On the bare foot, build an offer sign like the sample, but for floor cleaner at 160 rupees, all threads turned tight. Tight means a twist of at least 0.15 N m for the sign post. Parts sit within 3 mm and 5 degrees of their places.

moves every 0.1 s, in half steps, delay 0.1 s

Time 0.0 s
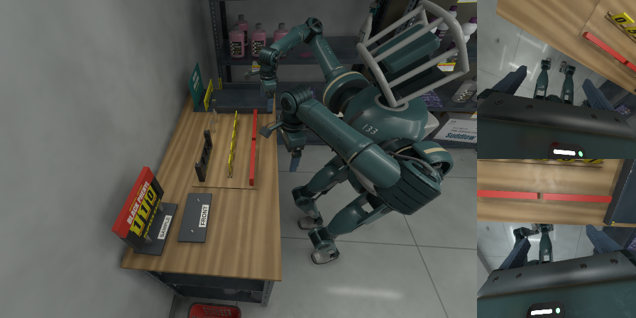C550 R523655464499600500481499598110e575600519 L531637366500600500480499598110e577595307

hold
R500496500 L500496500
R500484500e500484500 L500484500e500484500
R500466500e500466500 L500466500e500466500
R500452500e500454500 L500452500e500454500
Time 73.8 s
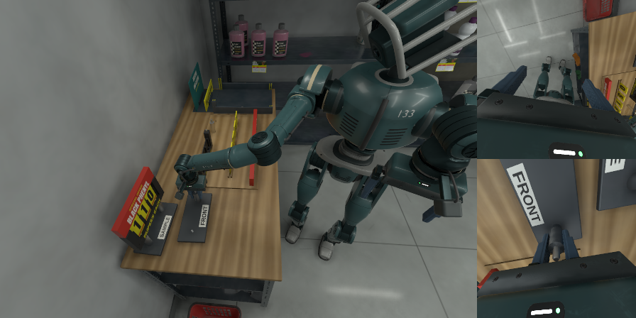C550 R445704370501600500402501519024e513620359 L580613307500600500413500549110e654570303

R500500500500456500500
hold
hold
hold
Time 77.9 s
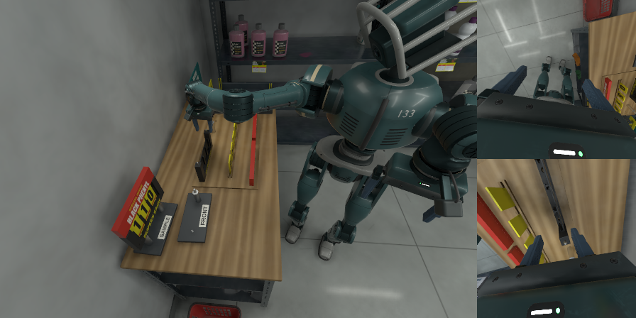C550 R451672442500600500401500517055e493596383 L580613307499600500413499549110e654570303

R509504609502488500500
R510508607500492500500
R510514605500496500500
R509528597
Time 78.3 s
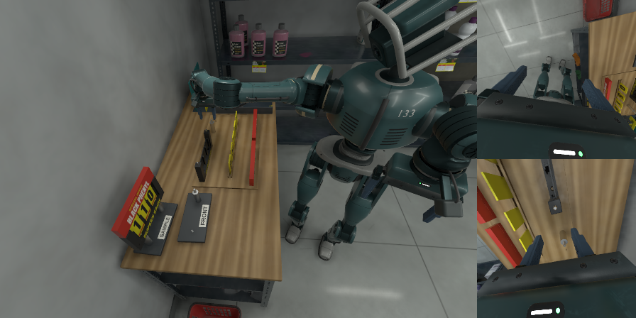C550 R453673465500600500400500508055e485597401 L580613306499600500413499549110e654570303

R508540583
R505550551
R500550518
R498534500
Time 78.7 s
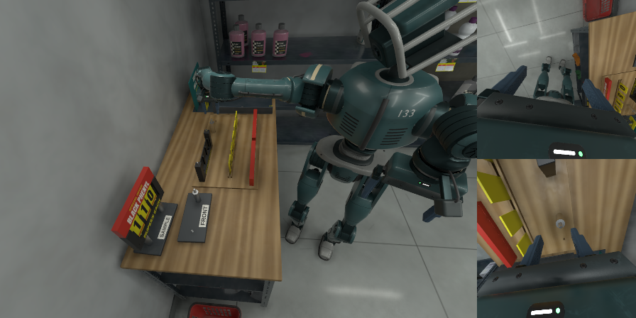C550 R455682482500600499400500508055e481602416 L580613307499600500413499549110e654570303

hold
hold
R500500500
hold
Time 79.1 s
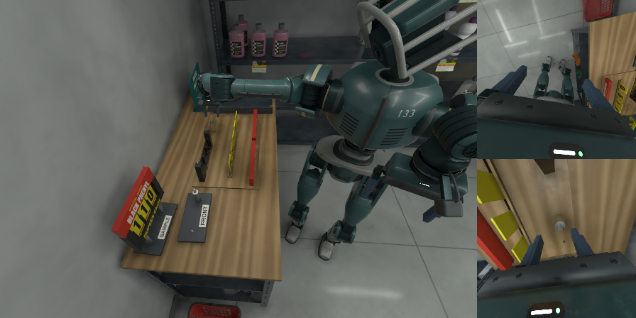C550 R455686482500600500400500507055e480603417 L580613307499600500413499549110e654570303

hold
R492530499500500500485
R484560500
R488572501
R496568502
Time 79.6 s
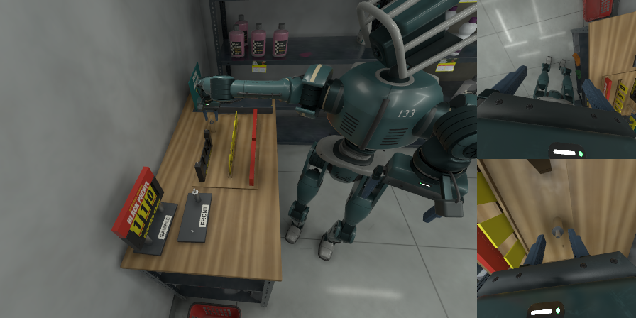C550 R452694482500600500400500507041e480606420 L580613307499600500413499549110e654570303

R500558500
R500546500
R500528500
R500512500
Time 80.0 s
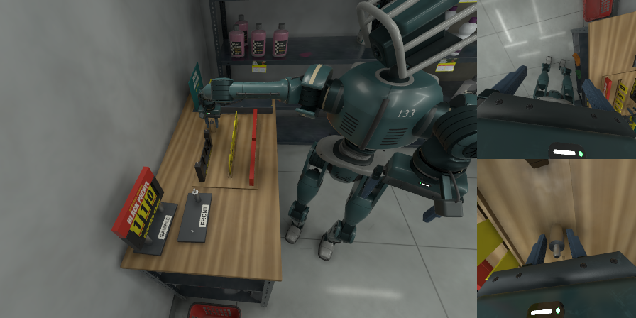C550 R452706482500600500400500507040e479611424 L580613307499600500413499549110e654570303

hold
hold
R500498500500500500460
hold
R500500500
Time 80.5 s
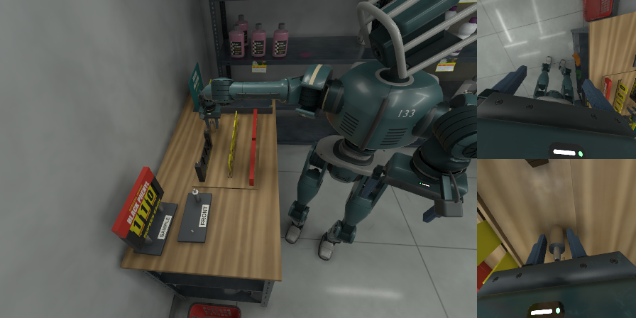C550 R452706482500600500400500507039e479612425 L580613307499600500413500549110e654570303

hold
hold
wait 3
R500472500
R500438498
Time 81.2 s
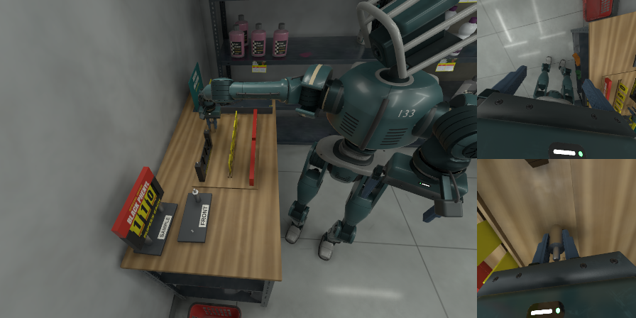C550 R452706482500600500400500507024e479611425 L580613307499600500413500549110e654570303

R499404488
R498386478500498500500
R497388451500490500500
R495402427500476498500
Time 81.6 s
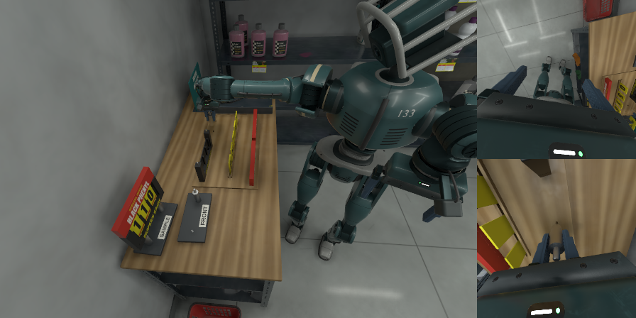C550 R452688480500600500400500507024e480604417 L580613307500600500413500549110e654570303

R493426407500442498500
R494446395500408498500
R495462391500392498500
R493474391500388498500
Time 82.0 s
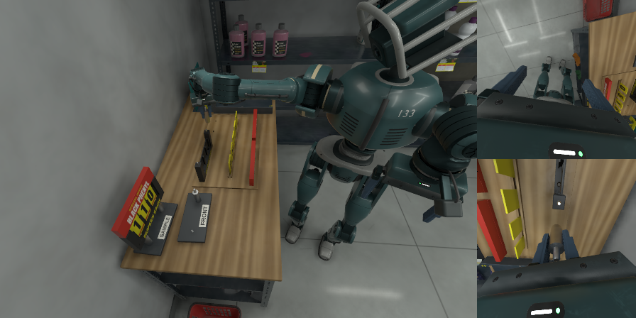C550 R451671462500600500406500467024e486593399 L580613307500600500413500549110e654570303

R492486393498388498500
R492492393498388498500
R494496393500388500500
R495498391500388500500
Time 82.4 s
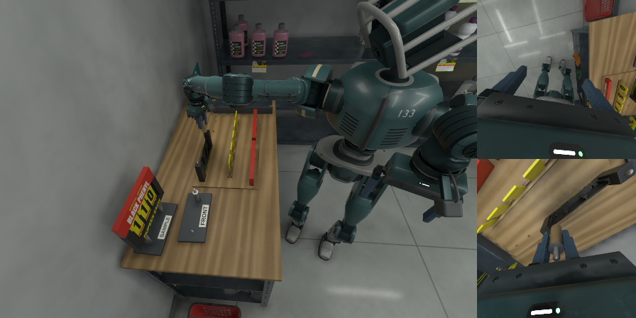C550 R450667439500600500460500408024e495586385 L580613307500600500413500549110e654570303

R495502391500388500500
R492506393500388498500
R492508393500388498500
R492510393498388500500
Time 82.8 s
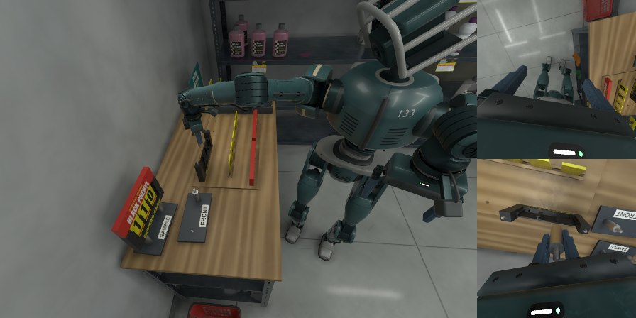C550 R448668416500600501541500409024e504582376 L580613307500600500413500549110e654570303

R495512391498388500500
R495516391500388500500
R494518393500388498500
R492520393500388498500e505504494
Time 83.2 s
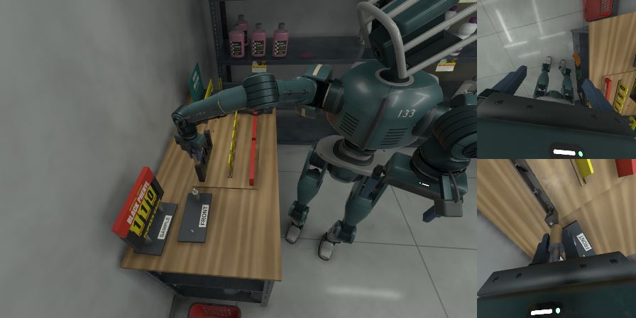C550 R447670392500600500595500469024e510581371 L580613307499600500413500549110e654570303

R492522393498390500500e501510494
R492522393498390500500e504526482
R494526393500388500500e507548469
R495530391500390500500e505558468
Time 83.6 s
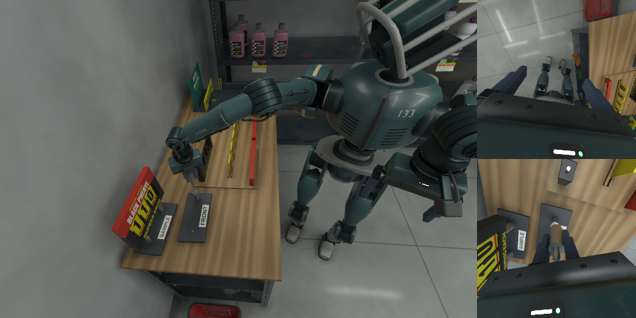C550 R445675370500600500588500548024e511584368 L580613307499600500413500549110e654570303

R495536389500396500500
R495540389498410500500e489568485
R494554399498446500500e489590487
R494566415498480500500e484604494
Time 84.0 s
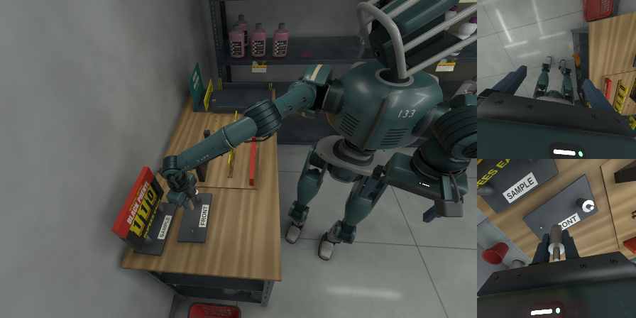C550 R444682346500600501530499595024e511597363 L580613307499600500413500549110e654570303

R497568449
R500558484
R498534502
R498512502
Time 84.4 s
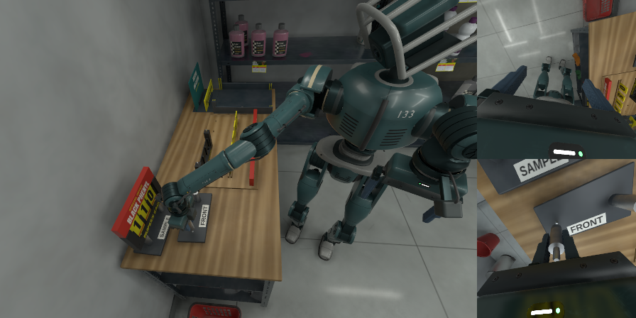C550 R444696334500600500521500598024e508615363 L580613306499600500413499549110e654570303

R500502500e500512496
Re505510494
R500500500
hold
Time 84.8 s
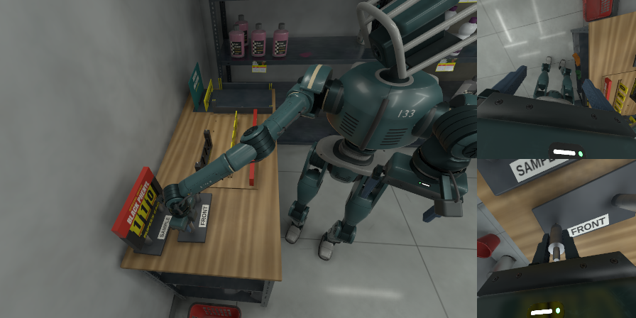C550 R443697334500600500522500598024e508617363 L580613307499600500413500549110e654570303

hold
hold
R498504502
R496506504
R496510502
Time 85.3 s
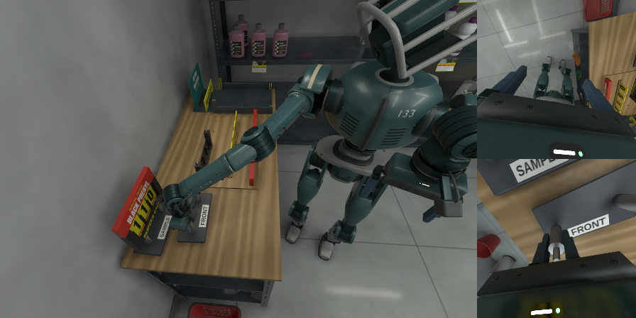C550 R443698334500600500522500598024e508618363 L580613307499600500413500549110e654570303

R498510500
R502510500
R502510500
R500510500
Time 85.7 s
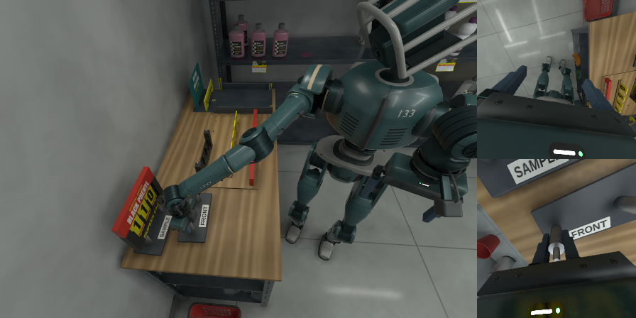C550 R443700335500600500522500598024e507619364 L580613307499600500413500549110e654570303

R498510500
R500510500
R500510500
R500498500
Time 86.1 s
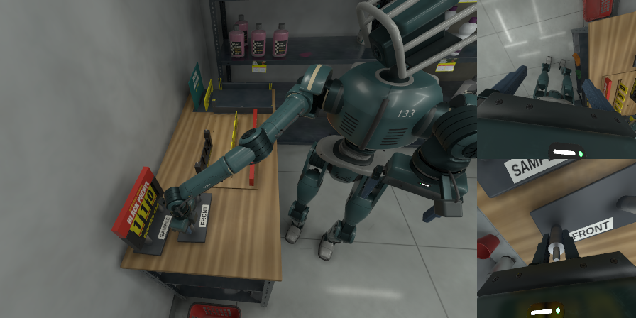C550 R443702335500600500522500598024e507621365 L580613307499600500413500549110e654570303

hold
hold
hold
hold
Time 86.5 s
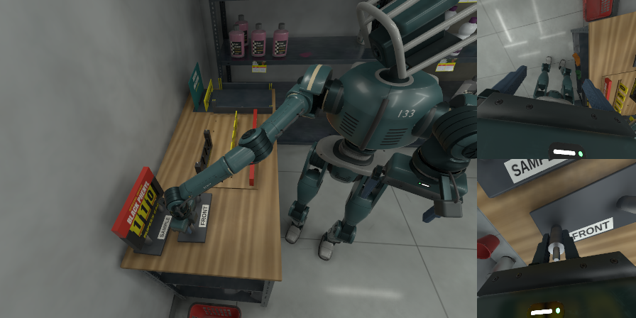C550 R443702335500600500522500598024e507621364 L580613307499600500413500549110e654570303

hold
R500500500500546500500
R500500500502592500500
R500500500502612500500
R500500500500614500500
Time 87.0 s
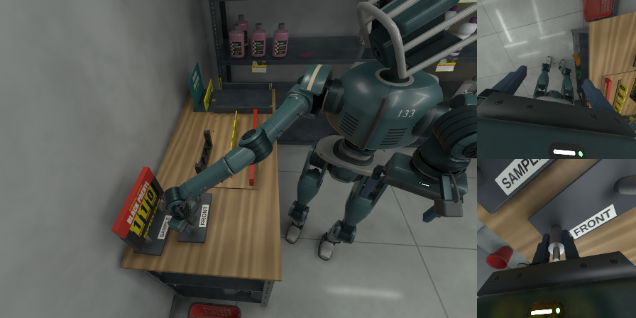C550 R443702335500600500552500585024e507622365 L580613307499600500413500549110e654570303

R500500500500614500500
R500500500500614498500
R500500500500614498500
R500500500500614498500
